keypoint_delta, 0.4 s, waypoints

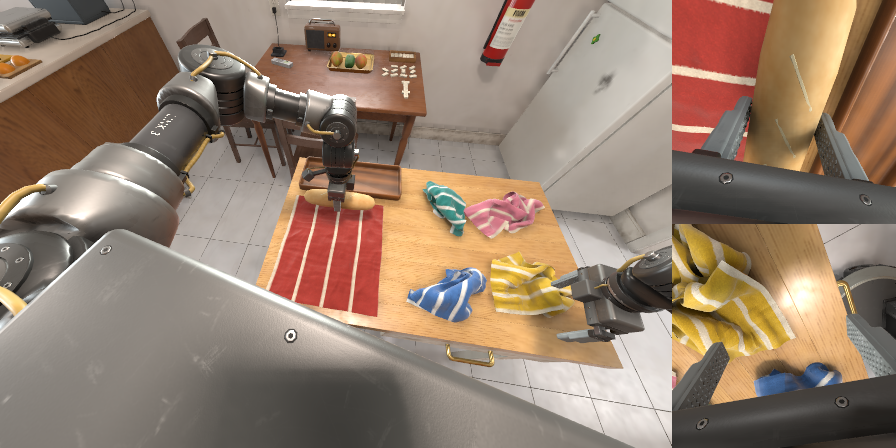R 502 519 107, 0 100 0, -37 0 -93, 110. L 10 566 455, 2 99 11, 15 -11 98, 58. Base. Camera 1491, 0 84 54, 100 0 0

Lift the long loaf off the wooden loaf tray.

R500500500 L482518434498502494499499502 B500500500
